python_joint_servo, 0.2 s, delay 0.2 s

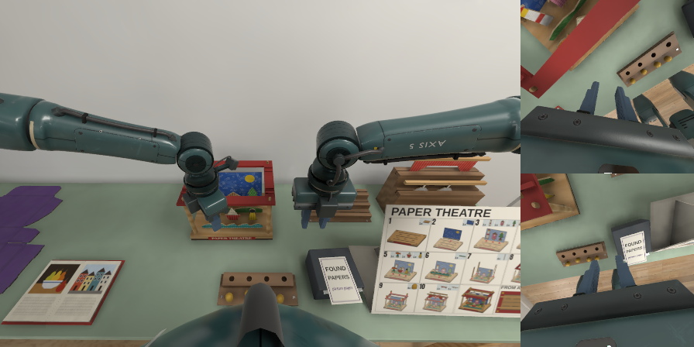R joints 107 37 -111 118 -84 74 -102, 380 -121 243, 0 0 -100, 0 -100 0, 30. L joints 107 32 -120 111 96 -66 22, 410 120 207, 1 1 -100, -79 -61 -1, 30. Torso joints 470. Base. Head 0 41. Camera 113 0 625, 75 0 -66, 0 -100 0
right.servo_j([1.859, 0.641, -1.944, 2.065, -1.459, 1.292, -1.776])
right.gripper.move(0.030)
left.servo_j([1.865, 0.555, -2.089, 1.936, 1.682, -1.157, 0.383])
left.gripper.move(0.030)
torso.move(0.470)
base.move(0.000, 0.000, 0.000)
head.move(0.001, 0.722)

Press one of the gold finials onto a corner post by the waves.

right.servo_j([1.858, 0.642, -1.945, 2.065, -1.461, 1.290, -1.776])
left.servo_j([1.798, 0.498, -2.167, 2.027, 1.539, -1.055, 0.874])
